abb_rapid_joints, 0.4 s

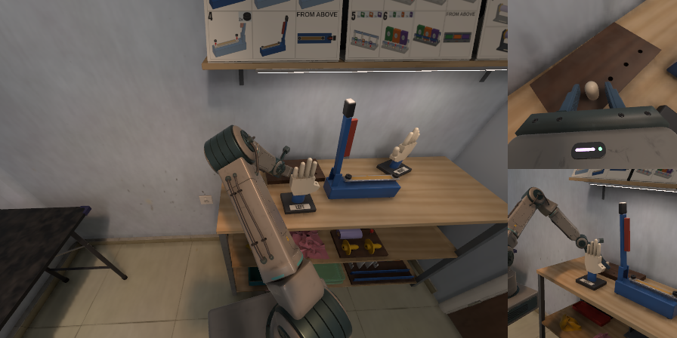R joints -22 52 -43 105 -125 3 -4, 669 -203 61, 49 -55 -68, -75 -66 0, 47. Torso joints 545. Base. Camera 5 130 705, 73 -18 -66, -24 -97 0
MoveAbsJ [-22.0,52.2,-42.8,104.5,-125.4,2.7,-3.9], vmax, fine, tool0;
g_MoveTo 46.7;
Set_torso [545.2];
Set_base [0.0,0.0,0.0];

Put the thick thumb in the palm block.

MoveAbsJ [-22.5,52.1,-43.5,104.5,-125.3,2.2,-3.9], vmax, fine, tool0;
g_MoveTo 0.3;
